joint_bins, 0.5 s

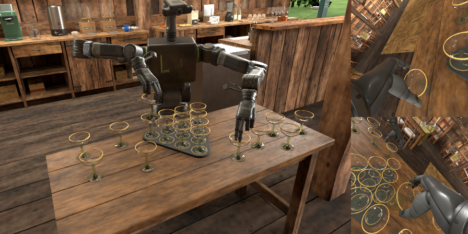R joints 121 51 -102 115 -92 58 -147, 482 -132 992, 1 -1 -100, 81 58 0, 78, tips 16 2 124, 24 94 125, 6 94 126, -10 43 56, -22 42 51. L joints 83 44 -71 76 75 -60 5, 648 242 873, 0 -1 -100, -90 43 0, 96, tips 15 13 123, 23 -102 126, 6 -106 126, -10 -41 66, -21 -39 59. Torso joints 217. Base. Camera 1598 -119 1423, -90 8 -43, 9 100 -2

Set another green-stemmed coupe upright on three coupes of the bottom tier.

132 91 144 153 134 126 149 165 127 127 128 128 128 128 128 128 128 128 128 128 128 128 128 127 129 128 128 126 129 130 255 128 128 128 128 128 128 128 128 128 128 128 128 128 128 128 128 128 128 128
